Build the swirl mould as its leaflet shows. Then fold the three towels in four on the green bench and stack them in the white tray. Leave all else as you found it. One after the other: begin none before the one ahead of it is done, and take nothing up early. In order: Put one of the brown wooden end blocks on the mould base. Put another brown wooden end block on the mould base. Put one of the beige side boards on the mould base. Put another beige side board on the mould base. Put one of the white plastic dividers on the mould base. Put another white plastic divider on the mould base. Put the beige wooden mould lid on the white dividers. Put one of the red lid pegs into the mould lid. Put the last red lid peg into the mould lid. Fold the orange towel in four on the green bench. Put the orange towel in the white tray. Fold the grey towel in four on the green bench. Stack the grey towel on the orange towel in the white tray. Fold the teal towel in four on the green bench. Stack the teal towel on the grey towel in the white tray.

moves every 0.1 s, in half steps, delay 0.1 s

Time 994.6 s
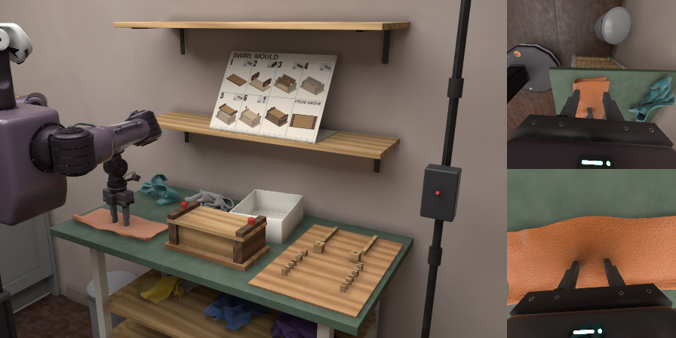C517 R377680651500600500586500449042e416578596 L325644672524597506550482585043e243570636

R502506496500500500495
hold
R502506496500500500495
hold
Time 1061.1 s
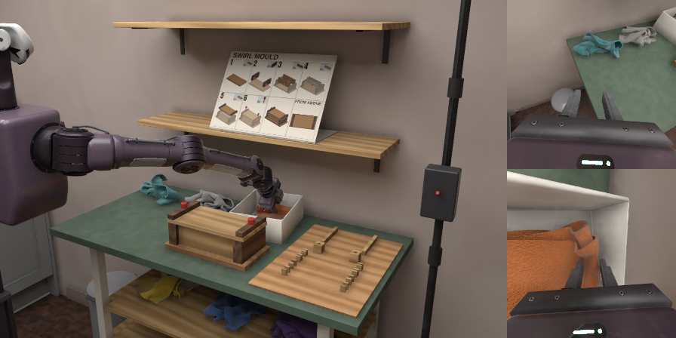C517 R519669663525574563527432568030e452590566 L332637687559571539555500417041e228578619

R501484503505500498500
R498484499
R499482497504500500500
R497482497505500498503
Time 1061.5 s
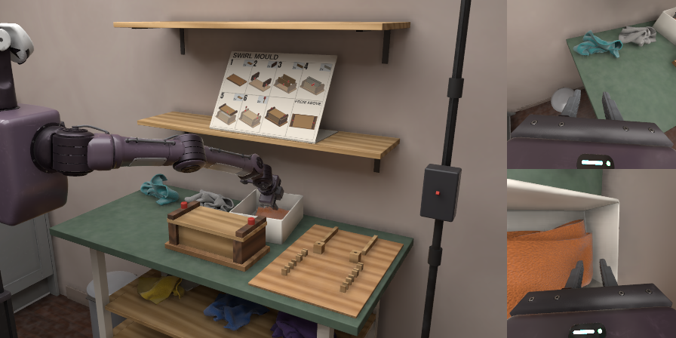C517 R520666665526571565527430566030e453589566 L332637687559571539555500417041e228578619

R498480495
R497480497503500499500
R498482495504500500500
R497482497
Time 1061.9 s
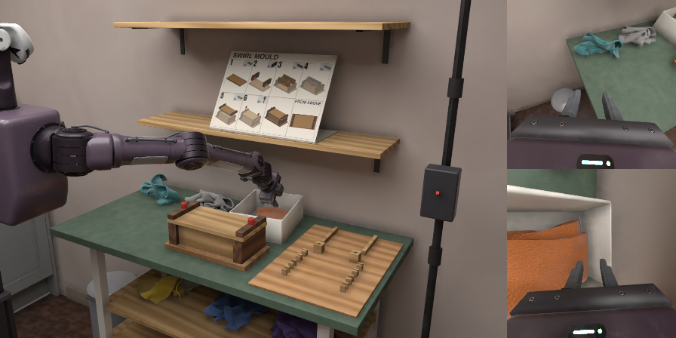C517 R520662665527569567526428564033e455586562 L332637687559571539555500417041e228578619

R500488496503500499500
hold
hold
hold
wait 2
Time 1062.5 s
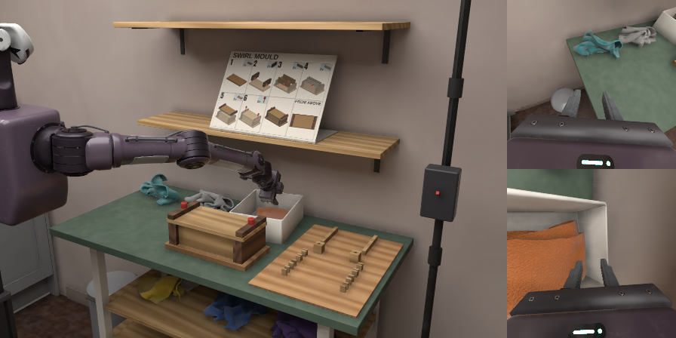C517 R520661664527568568526427563033e456585560 L332637687559571539555500417041e228578619

R491490485497500501500
R484480471
R476468459495500502500
R467464451493500501500
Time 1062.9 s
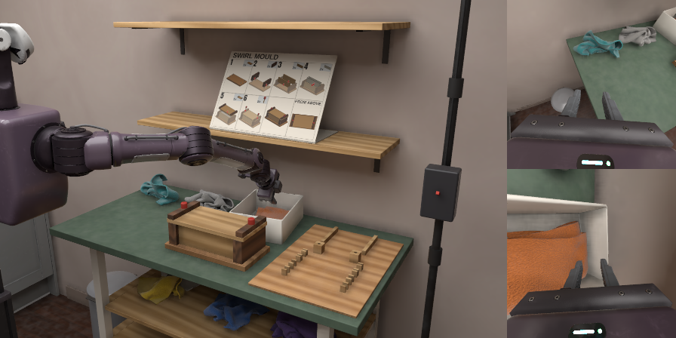C517 R519659662527569567526428564033e459582556 L332637687559571539555500417041e228578619

R466462448495500502500
R466464448491500505500
R464464452487502510500
R461464455484506512500
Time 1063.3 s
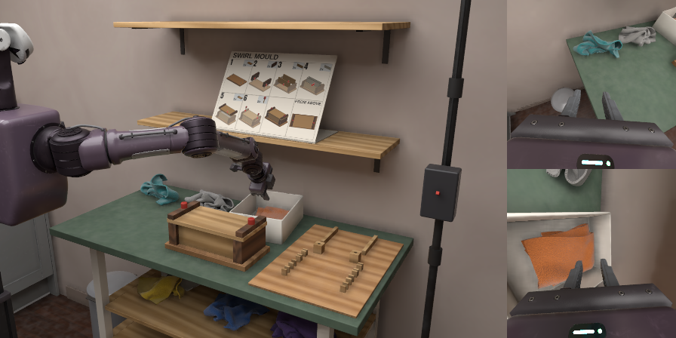C517 R511650650526574562528433568033e463572542 L332637687559571539555500417041e228578619

R459466454483510514500
R458466456483510514500
R462468462483508514500
R466472468485508513500
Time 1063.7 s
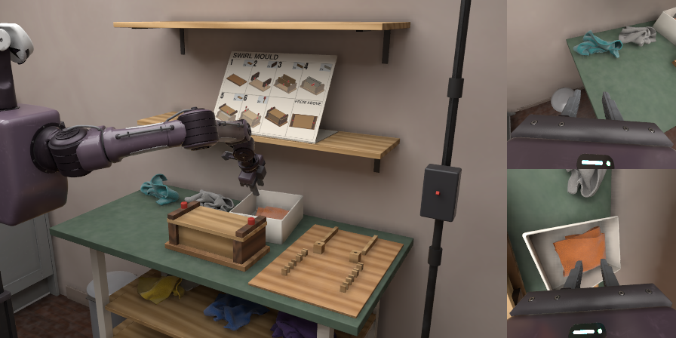C517 R502643640521583551539445574033e464566535 L332637687559571539555500417041e228578619

R474480475489506510500
R479486482490504507500
R490492489
hold
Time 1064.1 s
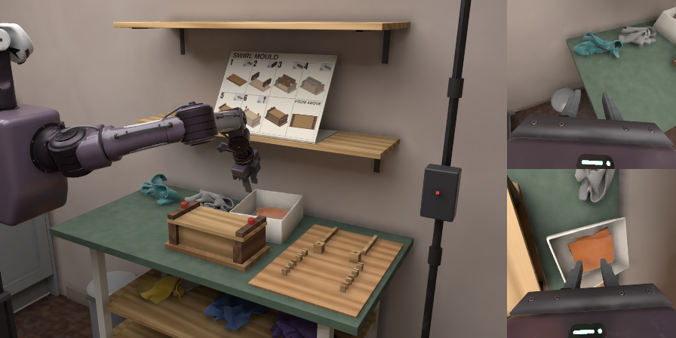C517 R497639635518588543545453576033e463562534 L332637687559571539555500417041e228578619

hold
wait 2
R498498499
R497498501
hold
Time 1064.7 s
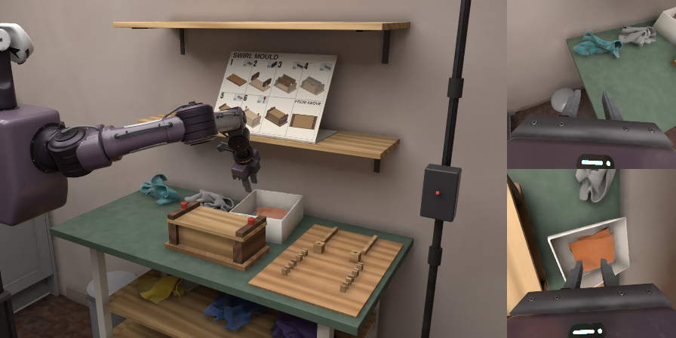C517 R497639635518588543545454576033e463562534 L332637687559571539555500417041e228578619

hold
hold
R491496500503508503500
R481494503508516508500
R472492505511522509500
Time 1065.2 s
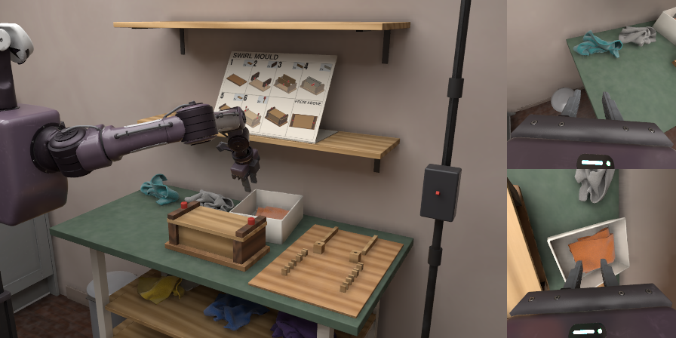C517 R496639636518588543548454575033e463562534 L332637687559571539555500417041e228578619

R467490505512526512500
R464492508512528512500
R464494508512528512500
R463496510514528513500
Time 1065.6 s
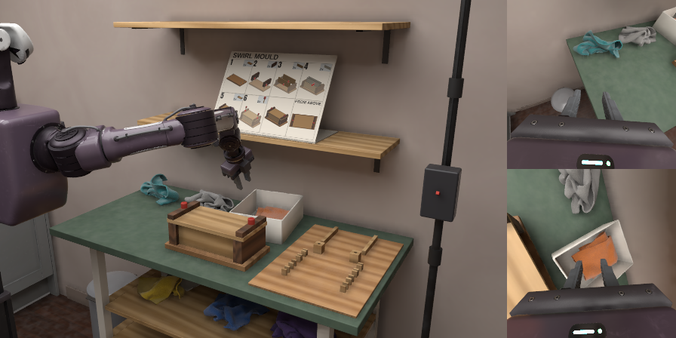C517 R490637637519586547562452562033e464564531 L332637687559571539555500417041e228578619

R465496511514530513500
R464496513511528514500
R462498512511528514503
R462498512514528513500
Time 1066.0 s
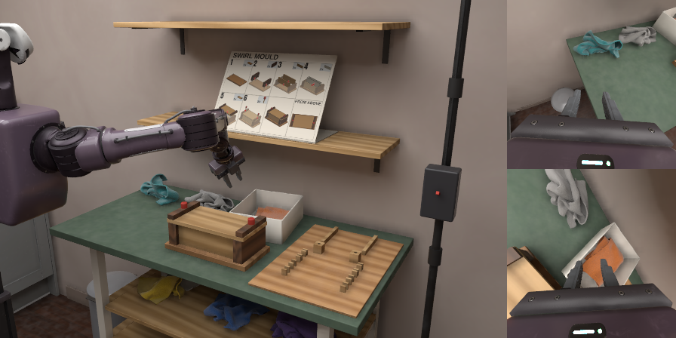C517 R481636640522583551581455539033e464565531 L332637687559571539555500417041e228578619

R462500512515526515500
R464500513516524518500
R463502514516522518504
R463506514518522519500e500506504
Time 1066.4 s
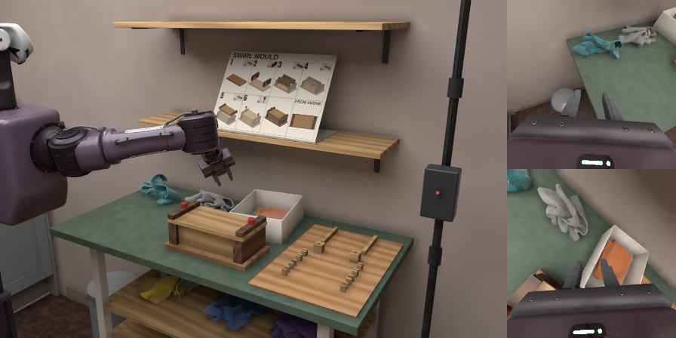C517 R473636644523580556591463516036e465567531 L332637687559571539555500417041e228578619

R463508514517520521500
R462510516517520521500
R460512515518522519500
R462514516518522519500
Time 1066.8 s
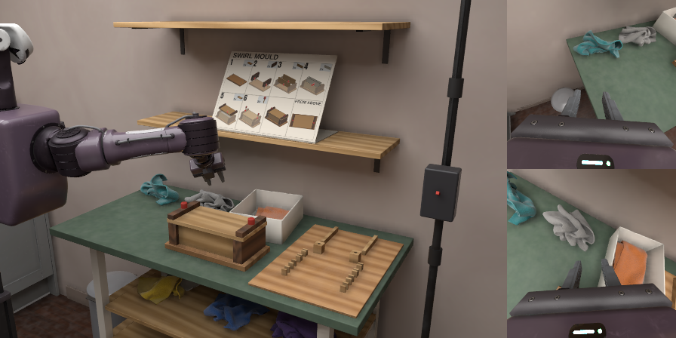C517 R466638647521576562597474499037e465569532 L332637687559571539555500417041e228578619

R462514516518520519503
R465514515516518518500
R470512513515516515500
R479510508512512512500
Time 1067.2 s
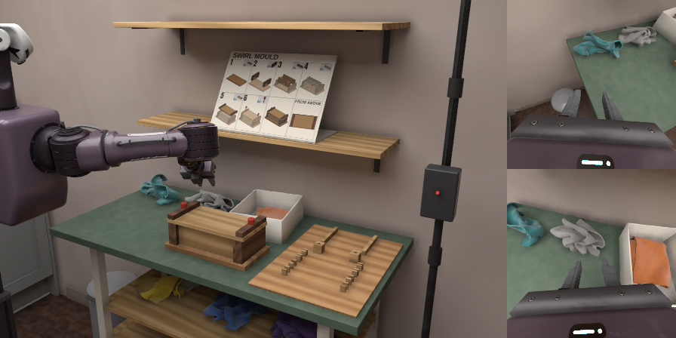C517 R457642651521570568598490480037e465573534 L332637687559571539555500417041e228578619

R485506504508508508500
R493502501
R496500498502500501500
R499500497
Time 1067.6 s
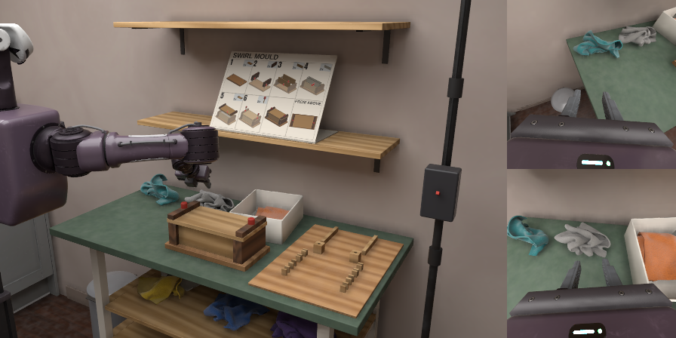C517 R453644654521567571596500471040e465575535 L332637687559571539555500417041e228578619

hold
R501498498
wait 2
R507510505495504502500
R517524512487508505500
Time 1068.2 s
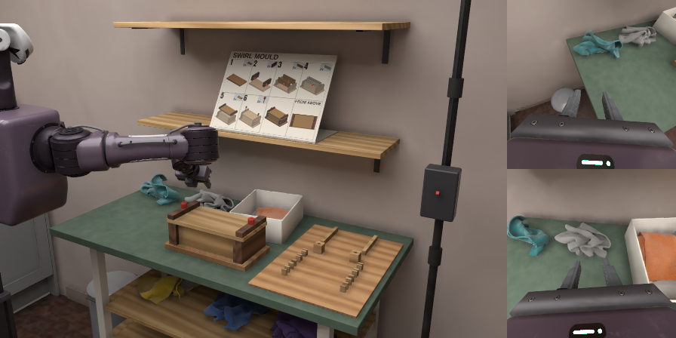C517 R453644654521567571596500471040e465576535 L332637687559571539555500417041e228578619

R523536521482510507500
R530544526479514508497
R531550529476516509500e476502585
R529550528476514509500
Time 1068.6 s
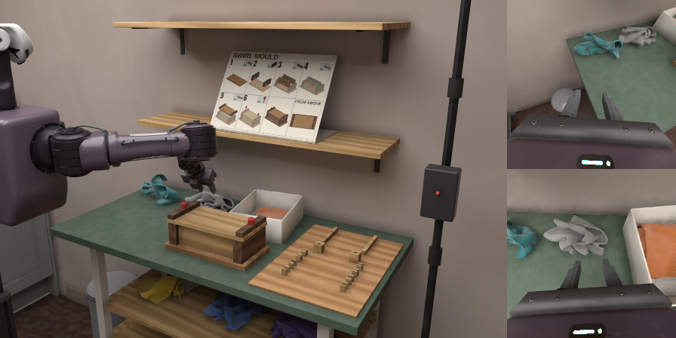C517 R458652658523577560593501464040e462576547 L332637687559571539556500417041e228578620

R527548527479514508500
R527550527482514507500
R524546526486512507500
R519540521489510506500
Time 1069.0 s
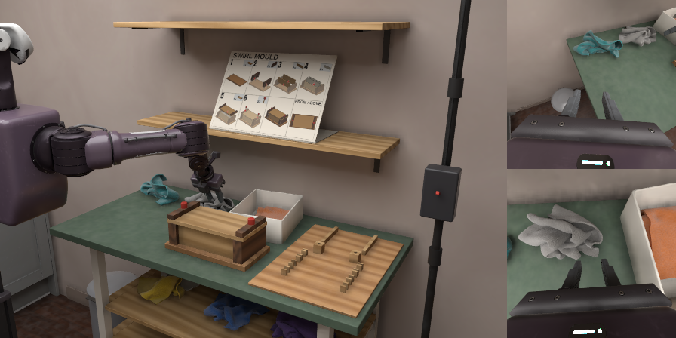C517 R464662665523586546589500455037e455579564 L332637687559571539555500417041e228578619

R515528515492508503500
R509520508495506502500
R505508502
hold
